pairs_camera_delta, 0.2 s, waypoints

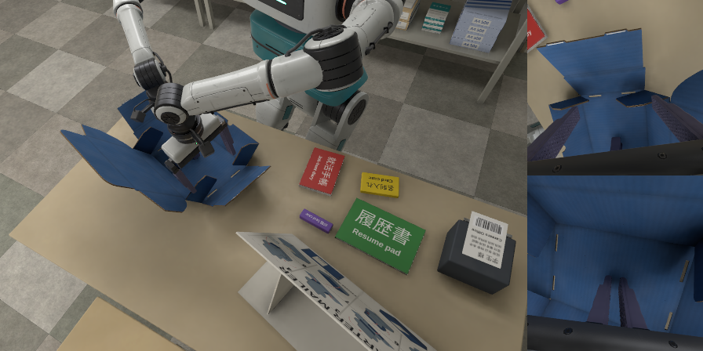R -206 -66 1028, 27 69 67, -68 -36 64, 14. L -132 -18 887, 15 45 88, -68 69 -24, 128. Base. Camera 823, -6 -55 -83

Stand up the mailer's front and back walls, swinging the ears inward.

R: position x=+2 y=+6 z=+14 rotation rx=+0.5 ry=+0.4 rz=+0.1 grip=+1 | L: position x=+33 y=-25 z=+26 rotation rx=+1.5 ry=+1.4 rz=-0.7 grip=-1 | base forward=+0 left=+0 turn_left=+0.0
